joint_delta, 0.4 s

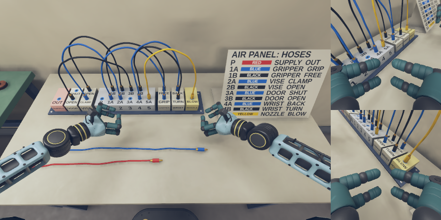R joints 7 60 -41 112 68 -13 52, 485 -152 100, 63 64 -45, 77 -58 26, 15, tips 19 -16 109, 19 16 109, -19 16 109, -19 -16 109. L joints -5 62 -30 112 126 -7 1, 481 181 117, 70 -64 -32, -71 -69 -15, 17, tips 19 17 109, 19 -17 109, -19 -16 109, -19 16 109. Torso joints 753. Base. Head 0 54. Camera 125 0 643, 58 0 -81, 0 -100 0

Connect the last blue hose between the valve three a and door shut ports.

R492490532587318262613501t500500500i500501500m500500500r500500500 L431683595466559297521499t500499500i500500500m500500500r500500500 B500500500
